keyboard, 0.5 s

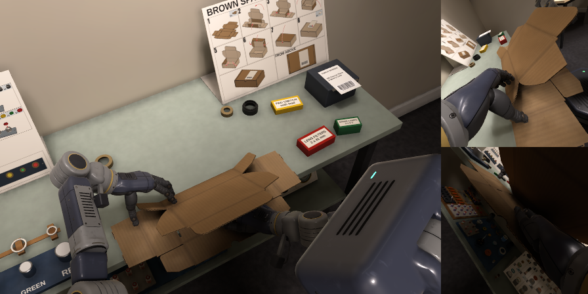R 25 1009 579, -34 92 21, -79 -40 46, 30, tips 56 104 74, 27 143 97, 4 154 102, -18 145 98, -40 123 85. L -186 923 587, 26 95 -18, -84 13 -52, 90, tips 15 5 125, 21 -102 125, 4 -98 125, -12 -99 122, -28 -98 106. Base. Camera 1758, -2 76 65, 100 2 0

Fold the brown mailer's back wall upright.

R> x15 index 0 -2 1 middle 0 -1 0 L> f6 x15 index 0 4 -1
